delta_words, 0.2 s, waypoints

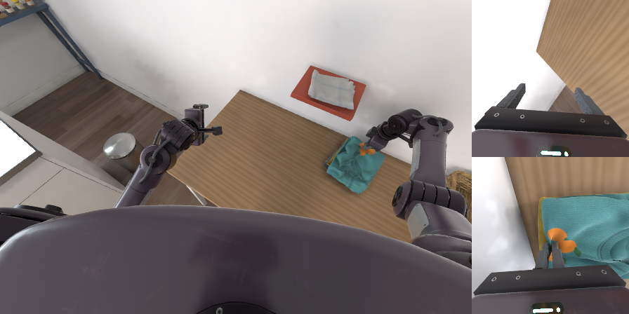R 591 644 397, 11 98 14, -60 18 -78, 6. L -116 485 404, 16 64 75, -6 77 -64, 100. Base. Camera 722, 0 88 47, 100 0 0

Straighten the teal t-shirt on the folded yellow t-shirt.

R right 4 away 5 tipaway 1 tipright 1 open 1 B500500500
